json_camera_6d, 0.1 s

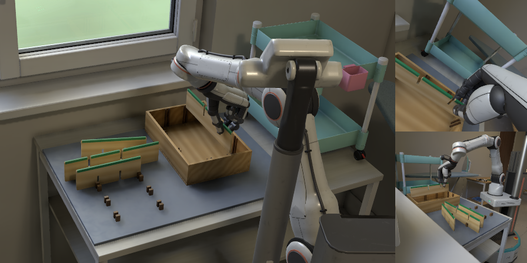R 79 -12 1972, -3 83 56, 88 -24 41, 0, tips 22 57 177, 34 78 178, 9 77 178, -14 61 80, -31 60 72. Base. Camera 1945, 9 -83 -54
{"arm": {"position": [0.079, -0.012, 1.972], "rotation": [-0.470, -0.508, 0.722, 0.882, -0.241, 0.405], "gripper": 0.000, "thumb": [0.022, 0.057, 0.177], "index": [0.034, 0.078, 0.178], "middle": [0.009, 0.077, 0.178], "ring": [-0.014, 0.061, 0.080], "little": [-0.031, 0.060, 0.072]}, "base": [0.000, 0.000, 0.000]}

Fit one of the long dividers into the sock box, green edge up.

{"arm": {"position": [0.077, -0.009, 1.977], "rotation": [-0.469, -0.523, 0.712, 0.882, -0.240, 0.405], "gripper": 0.000, "thumb": [0.024, 0.076, 0.170], "index": [0.032, 0.069, 0.174], "middle": [0.008, 0.067, 0.173], "ring": [-0.014, 0.061, 0.079], "little": [-0.031, 0.060, 0.072]}, "base": [0.000, 0.000, 0.000]}
